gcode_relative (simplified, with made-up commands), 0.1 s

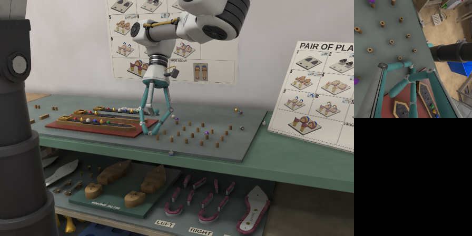R 390 -132 24, -49 -6 -87, -54 80 25, 32, tips 0 -11 200, -38 -22 123, -11 7 200. Base. Camera -457 -575 361, 88 37 -30, 38 -93 -3

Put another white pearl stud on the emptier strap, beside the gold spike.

G91 G1 X0.1 Y0.0 Z1.0 A0.0 B0.0 C0.0 S17.6
